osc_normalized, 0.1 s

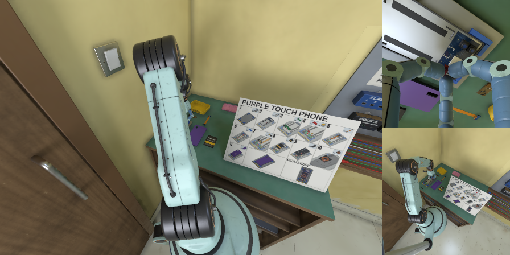R -61 -532 37, 0 -1 -100, -54 -84 1, 7, tips 0 -11 132, 10 6 133, -10 6 133. Base. Head -97 43. Camera -26 128 599, -9 -73 -68, -99 13 0

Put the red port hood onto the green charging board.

[0.086, 0.106, 0.000, 0.000, 0.000, 0.000, 0.96, 0.000, 0.000, 0.000, 0.000, 0.000, 0.000, 0.000, 0.000, 0.000, 0.000, 0.000, 0.000, 0.000, 0.000]
